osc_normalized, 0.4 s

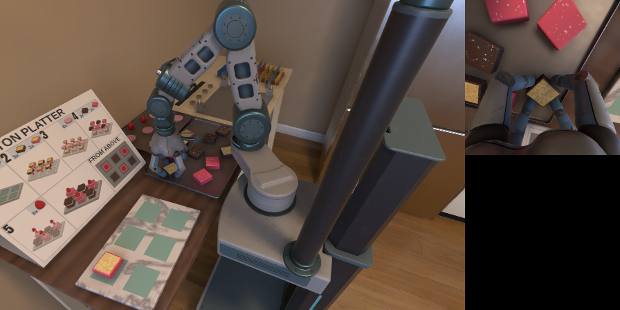R 416 -25 24, 0 0 -100, 43 90 0, 48, tips 0 -33 158, 35 0 158, 0 34 158, -32 0 158. Base. Camera 19 500 645, 24 -72 -66, -93 -36 5

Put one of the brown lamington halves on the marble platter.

[-0.029, 0.073, 0.154, -0.001, 0.001, 0.014, 0.65, 0.000, 0.033, -0.013, -0.047, 0.000, -0.019, 0.000, -0.039, -0.016, 0.042, 0.000, -0.020, 0.000, 0.000, 0.000]
